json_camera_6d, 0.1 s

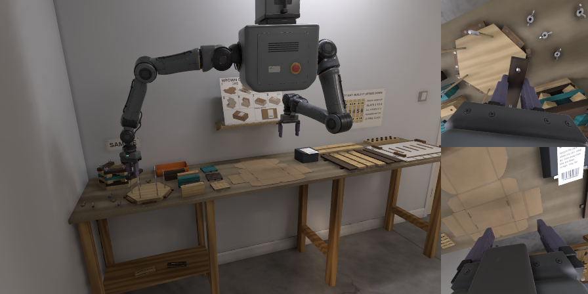R 411 -76 1603, 4 96 28, 99 -9 14, 94. L -460 142 1407, 5 96 28, -97 -2 26, 29. Base. Camera 620, -5 -96 -28
{"right": {"position": [0.411, -0.076, 1.603], "rotation": [-0.154, -0.267, 0.951, 0.987, -0.085, 0.136], "gripper": 0.094}, "left": {"position": [-0.460, 0.142, 1.407], "rotation": [-0.253, 0.281, -0.926, -0.966, -0.024, 0.256], "gripper": 0.029}, "base": [0.000, 0.000, 0.000]}

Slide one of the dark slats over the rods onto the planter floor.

{"right": {"position": [0.412, -0.076, 1.603], "rotation": [-0.154, -0.267, 0.951, 0.987, -0.085, 0.135], "gripper": 0.094}, "left": {"position": [-0.459, 0.182, 1.418], "rotation": [-0.252, 0.279, -0.927, -0.967, -0.027, 0.254], "gripper": 0.020}, "base": [0.000, 0.000, 0.000]}
